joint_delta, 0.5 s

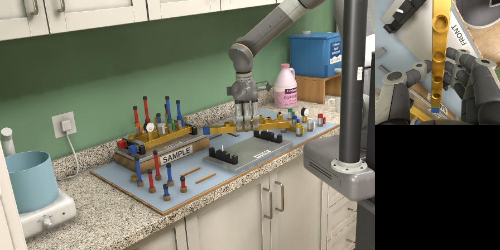R joints 9 16 45 117 -33 59 -134, 456 230 1013, 4 -1 -100, -96 26 -5, 20, tips 0 -21 174, 30 22 178, 0 22 178, -30 22 178. Torso joints 752. Camera -887 789 1502, 92 -23 -31, -27 -96 -9

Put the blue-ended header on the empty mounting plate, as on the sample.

R588484586562519457151486t500526488i500483494m500482493r500482493
